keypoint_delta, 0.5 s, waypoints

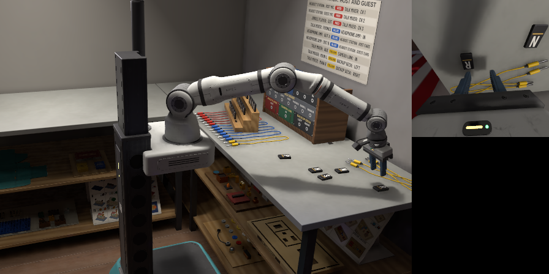R 695 728 1506, 25 96 13, -36 -3 93, 44. Base. Camera 796, 1 38 93, 100 -3 0

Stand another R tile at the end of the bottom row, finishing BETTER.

R522525473495501493495504493
